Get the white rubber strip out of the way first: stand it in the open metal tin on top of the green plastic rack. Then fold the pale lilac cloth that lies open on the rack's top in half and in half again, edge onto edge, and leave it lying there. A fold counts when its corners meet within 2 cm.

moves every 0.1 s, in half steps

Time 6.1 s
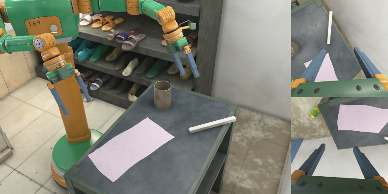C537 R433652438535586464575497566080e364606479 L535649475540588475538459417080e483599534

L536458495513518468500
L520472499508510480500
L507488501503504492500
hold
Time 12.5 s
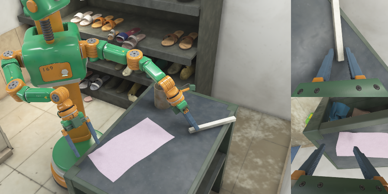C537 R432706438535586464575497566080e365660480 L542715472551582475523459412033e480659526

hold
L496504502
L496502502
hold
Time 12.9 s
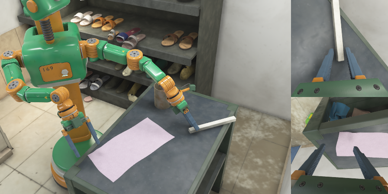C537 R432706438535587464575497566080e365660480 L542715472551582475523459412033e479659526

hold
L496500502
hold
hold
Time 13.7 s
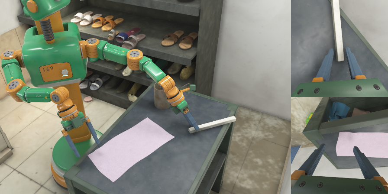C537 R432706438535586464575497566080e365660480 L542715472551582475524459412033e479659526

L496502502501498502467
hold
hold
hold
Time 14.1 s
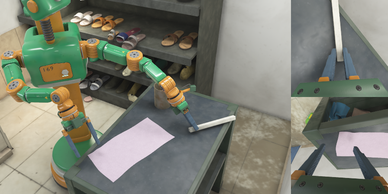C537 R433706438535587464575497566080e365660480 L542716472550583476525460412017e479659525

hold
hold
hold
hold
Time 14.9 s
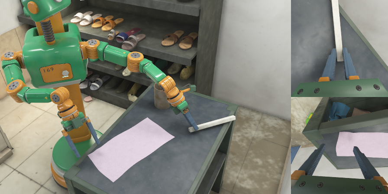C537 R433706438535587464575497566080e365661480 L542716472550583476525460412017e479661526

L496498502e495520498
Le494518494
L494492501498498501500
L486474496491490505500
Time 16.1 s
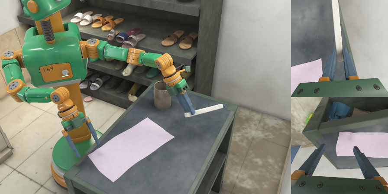C537 R433706438535587464575497566080e365661480 L535689467543584466560445441017e480655527

L490428503476476515500
L491428505475476513500
L493428508476474515500
L493428513478474514500
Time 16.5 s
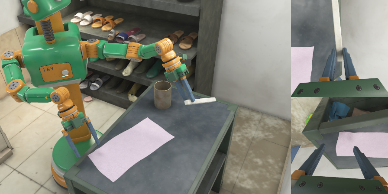C537 R433706438535587464575497566080e365661480 L534674468541582459575444464017e480648527

L494430514478476514500
L496432518476476515500
L498432522476474515500
L498434526478474514500
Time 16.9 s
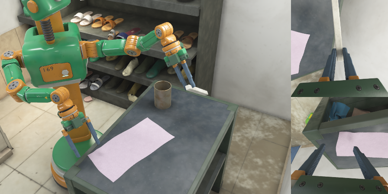C537 R433706438535587464575497566080e365661480 L534659471540579453585449487017e478641527

L497436529478474514500
L497442533475474513500
L496450536475474513500
L495460541478476514500
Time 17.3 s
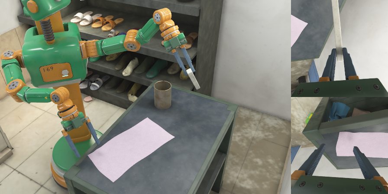C537 R433706438535587464575497566080e365661480 L533647477541574447590458512017e479637531

L492468545479476516500
L489476549476474515500
L489480551476474515500
L487484557479476516500
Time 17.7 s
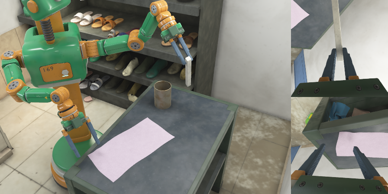C537 R433706438535587464575497566080e365661480 L532641487544569443590472535017e482641538

L485486558479476516500
L483490559476474515500
L483492561476474515500
L482494564477476517500
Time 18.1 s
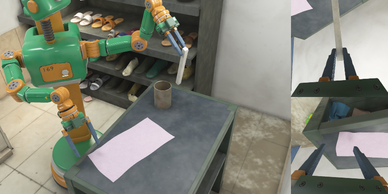C537 R433706438535587464575497566080e365661480 L530639499547564440583490554017e484646547

L482496564477476517500
L479500568479476516500
L477502569479476516500
L474502570478476514500
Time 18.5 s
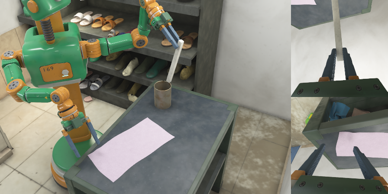C537 R433706438535587464575497566080e365661480 L526638513551559438572509569017e483650563

L473504564480478513500
L477508551484484513500
L484508533489490510500e479508541
L490506515
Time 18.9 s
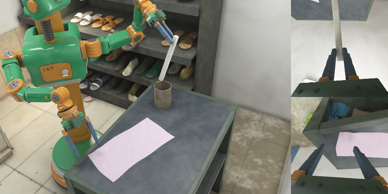C537 R433706438535587464575497566080e365661480 L522639523555556438562524575017e478652578

L494502506
hold
L498498501500500500500
L496508502
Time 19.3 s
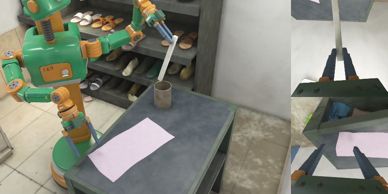C537 R433706438535587464575497566080e365661480 L522640524554556438561524575017e477652579

L496536500
L493568499
L489594497502500499500
L486604496503500501500
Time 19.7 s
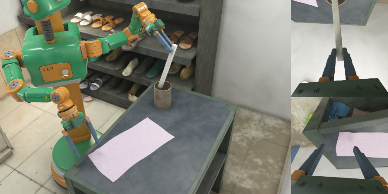C537 R433706438535587464575497566080e365661480 L521652523556555438561524576017e471659587

L485598497
L488582499
L488556499
L491532500501502502540
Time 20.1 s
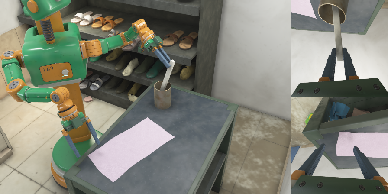C537 R433706438535587464575497566080e365661480 L519669522555556438561524576017e463667592

L494514501501500502540
L496504502501500502532
hold
hold
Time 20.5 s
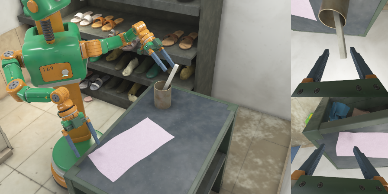C537 R433706438535587464575497566080e365661480 L518671522555557438561524576060e462668593

hold
hold
hold
hold
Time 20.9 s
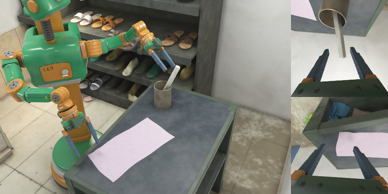C537 R433706438535587464575497566080e365661480 L518671522555557438561524576060e462668593

hold
L500498500
hold
hold
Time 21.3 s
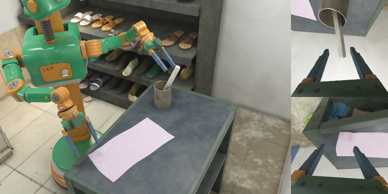C537 R433706438535587464575497566080e365661480 L519671522554557438561524576060e463668593

hold
L476488519e489510506
L457476534502500499500
L449478523510504506500
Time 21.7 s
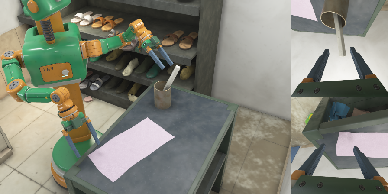C537 R433706438535587464575497566080e365661480 L515669525555557439561523576060e461669594

L451490497519508515500
L462502470525510518500
L473512453529512521500
L476518447529512521500
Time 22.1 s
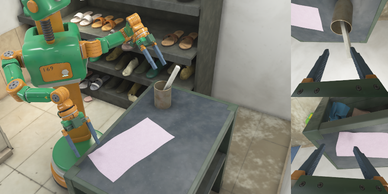C537 R433706438535586464575497566080e365661480 L507669521544573447563518576060e469658589

R498500501500500500460 L477524449529512521496
R501498497500500500460 L476532450529512521500
R503498494500500500460 L477542451529512521492
R502500495500502500477 L478552450528510519500
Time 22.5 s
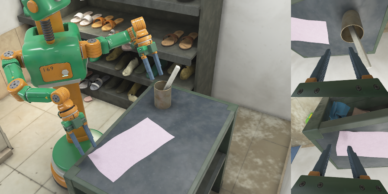C537 R433706437534587464575498566036e366660480 L503676510527589462567511573050e479652574

L478560450528510519493
L478570450528512519500
L477578453528512519492
L477582453528510519500
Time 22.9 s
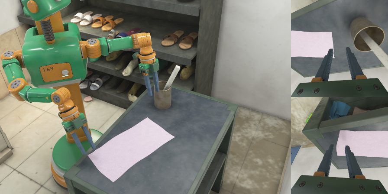C537 R433706437534587463576498565032e367660480 L498690500511598481571506570035e485653557

L478582455526510520497
L483568464522508516500
L489548474515506510500
R497498504 L495522487506504503500
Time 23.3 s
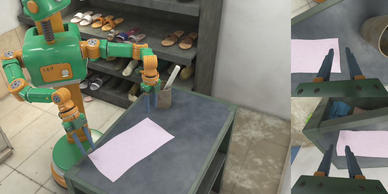C537 R433706437534587463576498565032e367660480 L495705492498600498575503566032e485657541

L498506496
hold
hold
hold
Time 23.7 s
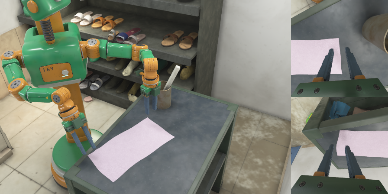C537 R433706437534587463576498565032e367660480 L495706491498600499575503566032e484658541

hold
R496512500 L496512502
R493536499 L492538506
R492554497 L490558507
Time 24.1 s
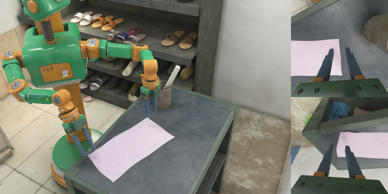C537 R433709436534587463576498565032e366662480 L494709492498600498575502566032e484659542

R496558500 L492562506
R496544502 L496546505
R496522502 L496524502
R496512502 L498508501
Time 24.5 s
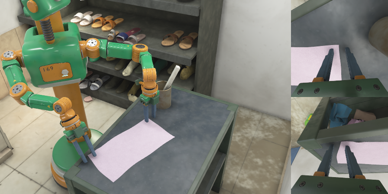C537 R433717436535586463576498565032e366666481 L494719493498600498575503566032e485661543

R496510502 L499508498
R496508502 L499506498
R496506502
L500504500
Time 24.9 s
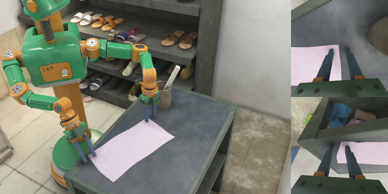C537 R433717436535586463576498565032e366666481 L494719493498600499575502566032e484661543

R496504502
hold
R496504502503500501500 L500502500
hold
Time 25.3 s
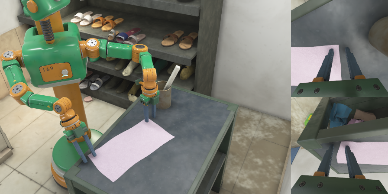C537 R433717436535586463575498566032e366666481 L494719493498600499575502566032e484661543

hold
R501504506 L494502497
R507504510503502501469 L488502490500500500468
R513504516 L484502486
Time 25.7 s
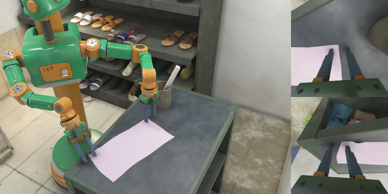C537 R433717437534586463576498565029e367666482 L492719492498600499575502566026e484661542

R517504518 L485502488
R507504510 L489502492
hold
R499504503
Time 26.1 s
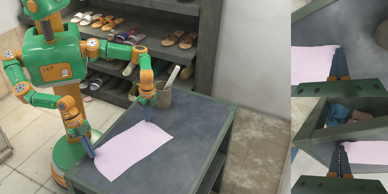C537 R435717439534587464576497565002e369666482 L491719490498600499575502566000e484662541

hold
hold
L502482504500500500511
L506462508499500498532
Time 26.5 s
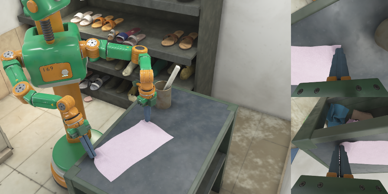C537 R435717439534587464576497565002e369666482 L491717490498600499575502566000e484661541

L511456512
R499504503500500500500 L515466515500502500500
L510482511
hold
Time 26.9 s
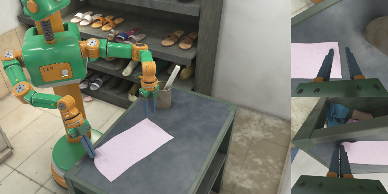C537 R435717439534586463576497565002e368666482 L493710492498600498576503565032e485659543

L498500501500500500500
hold
L497502499
L491512496
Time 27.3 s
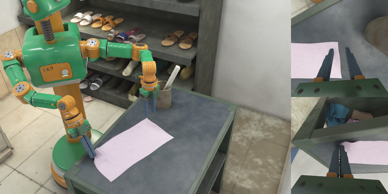C537 R435717439534586463576497565002e368666482 L493711492498600498576503565032e485659543

L486526491501500497500
L490534494
L495534498
L498524501
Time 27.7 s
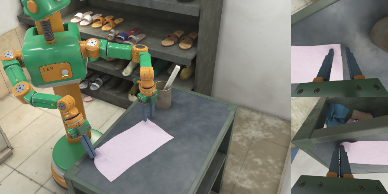C537 R435717439534586463576497565002e368666482 L492717491499600499576502565032e484661542

L498512501
L500504500
L498504501
L498506501
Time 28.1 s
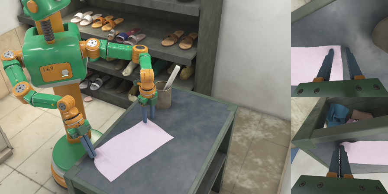C537 R435717439534586463576497565002e368666482 L492719491499600498576502565032e484661542

L498506501
hold
hold
hold
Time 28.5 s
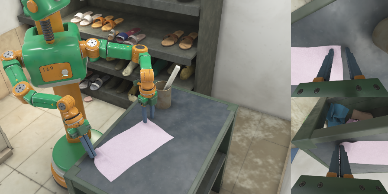C537 R435717439535586463576497565002e369666482 L492719491499600498576502565032e484661543

hold
hold
L494506497
L489506492502500499468
